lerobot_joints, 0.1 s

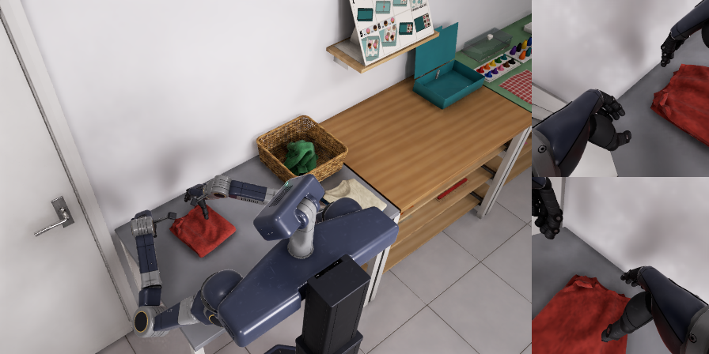R joints 11 61 -63 67 30 -65 43, 648 -1 883, 5 11 -99, 99 13 7, 96, tips 15 -12 123, 21 106 124, 4 106 125, -13 107 122, -28 103 103. L joints 40 55 -59 78 46 -64 11, 639 193 902, 8 -12 -99, -97 21 -11, 30, tips 15 -24 125, 21 -69 125, 4 -69 125, -12 -70 122, -27 -72 109. Torso joints 551. Base. Camera -525 524 2389, 55 -41 -73, -60 -80 0
{"right_j1.pos": 10.7, "right_j2.pos": 60.6, "right_j3.pos": -62.8, "right_j4.pos": 67.0, "right_j5.pos": 29.9, "right_j6.pos": -64.5, "right_j7.pos": 42.9, "right_grip.pos": 100, "right_thumb_x.pos": 14.9, "right_thumb_y.pos": -12.1, "right_thumb_z.pos": 122.8, "right_index_x.pos": 21.1, "right_index_y.pos": 105.9, "right_index_z.pos": 124.0, "right_middle_x.pos": 3.8, "right_middle_y.pos": 106.4, "right_middle_z.pos": 125.3, "right_ring_x.pos": -12.6, "right_ring_y.pos": 106.6, "right_ring_z.pos": 121.7, "right_little_x.pos": -28.1, "right_little_y.pos": 102.7, "right_little_z.pos": 103.2, "left_j1.pos": 39.5, "left_j2.pos": 55.4, "left_j3.pos": -59.0, "left_j4.pos": 78.1, "left_j5.pos": 45.5, "left_j6.pos": -63.7, "left_j7.pos": 11.4, "left_grip.pos": 31, "left_thumb_x.pos": 15.3, "left_thumb_y.pos": -24.3, "left_thumb_z.pos": 124.7, "left_index_x.pos": 20.9, "left_index_y.pos": -69.4, "left_index_z.pos": 125.0, "left_middle_x.pos": 4.2, "left_middle_y.pos": -69.2, "left_middle_z.pos": 125.2, "left_ring_x.pos": -12.5, "left_ring_y.pos": -69.6, "left_ring_z.pos": 121.5, "left_little_x.pos": -27.5, "left_little_y.pos": -71.6, "left_little_z.pos": 109.1, "t1.pos": 551.3, "forward.pos": 0.0, "left.pos": 0.0, "turn_left.pos": 0.0}

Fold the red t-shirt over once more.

{"right_j1.pos": 9.8, "right_j2.pos": 60.1, "right_j3.pos": -63.5, "right_j4.pos": 69.6, "right_j5.pos": 28.0, "right_j6.pos": -68.8, "right_j7.pos": 45.8, "right_grip.pos": 100, "right_thumb_x.pos": 15.0, "right_thumb_y.pos": -11.7, "right_thumb_z.pos": 122.5, "right_index_x.pos": 21.0, "right_index_y.pos": 106.3, "right_index_z.pos": 123.8, "right_middle_x.pos": 3.9, "right_middle_y.pos": 106.8, "right_middle_z.pos": 124.8, "right_ring_x.pos": -12.6, "right_ring_y.pos": 106.8, "right_ring_z.pos": 121.6, "right_little_x.pos": -28.3, "right_little_y.pos": 104.6, "right_little_z.pos": 102.7, "left_j1.pos": 43.9, "left_j2.pos": 54.6, "left_j3.pos": -58.9, "left_j4.pos": 81.5, "left_j5.pos": 48.9, "left_j6.pos": -66.6, "left_j7.pos": 6.6, "left_grip.pos": 31, "left_thumb_x.pos": 15.3, "left_thumb_y.pos": -24.2, "left_thumb_z.pos": 124.7, "left_index_x.pos": 20.9, "left_index_y.pos": -69.5, "left_index_z.pos": 125.0, "left_middle_x.pos": 4.3, "left_middle_y.pos": -69.2, "left_middle_z.pos": 125.1, "left_ring_x.pos": -13.1, "left_ring_y.pos": -69.7, "left_ring_z.pos": 121.3, "left_little_x.pos": -27.9, "left_little_y.pos": -71.7, "left_little_z.pos": 109.6, "t1.pos": 551.3, "forward.pos": -0.1, "left.pos": -0.1, "turn_left.pos": 0.0}
